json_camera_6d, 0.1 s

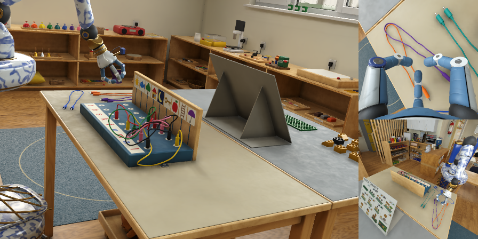R -271 -175 1849, 47 80 38, -53 60 -60, 27, tips 0 -21 132, 18 11 132, -19 11 132. Base. Camera 1244, 12 -95 -30
{"arm": {"position": [-0.271, -0.175, 1.849], "rotation": [0.707, -0.077, -0.703, -0.531, 0.598, -0.600], "gripper": 0.027, "thumb": [0.000, -0.021, 0.132], "index": [0.018, 0.011, 0.132], "middle": [-0.019, 0.011, 0.132]}, "base": [0.000, 0.000, 0.000]}

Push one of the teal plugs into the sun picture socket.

{"arm": {"position": [-0.235, -0.153, 1.831], "rotation": [0.593, 0.116, -0.797, -0.664, 0.631, -0.402], "gripper": 0.027, "thumb": [0.000, -0.021, 0.133], "index": [0.018, 0.011, 0.132], "middle": [-0.018, 0.010, 0.133]}, "base": [0.000, 0.000, 0.000]}
